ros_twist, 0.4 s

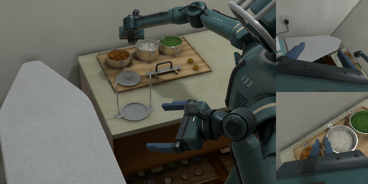R 528 -688 102, 3 -68 -74, -100 -4 -1, 17. L 362 312 450, 84 -37 -40, -27 -92 28, 110. Base. Camera 333 1161 1199, 8 -79 -60, -100 -8 -2

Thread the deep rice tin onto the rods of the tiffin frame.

right_twist: {linear: {x: -0.037, y: -0.022, z: -0.069}, angular: {x: 0.00, y: 0.00, z: -0.04}}
right_gripper: {position: 0.017}
left_twist: {linear: {x: 0.000, y: 0.000, z: 0.000}, angular: {x: 0.00, y: 0.00, z: 0.00}}
left_gripper: {position: 0.110}
cmd_vel: {linear: {x: 0.000, y: 0.000}, angular: {z: 0.000}}
